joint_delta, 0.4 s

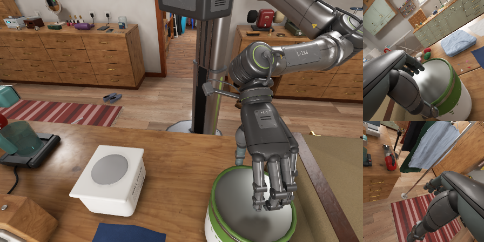R joints 41 71 119 71 -103 39, 568 -450 509, 0 0 -100, 100 0 0, 114, tips 18 -13 147, 25 124 148, 5 125 149, -15 125 145, -33 123 122. L joints -6 66 110 17 -78 77, 497 717 207, 12 19 -97, -54 -81 -23, 100, tips 18 3 148, 25 -114 149, 5 -115 149, -15 -115 145, -33 -113 127. Torso joints 933. Camera 735 789 556, -46 -59 -66, -79 62 -1

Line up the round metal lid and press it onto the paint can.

L498521518515488515499t500499500i500500500m500499500r500500500l500497498
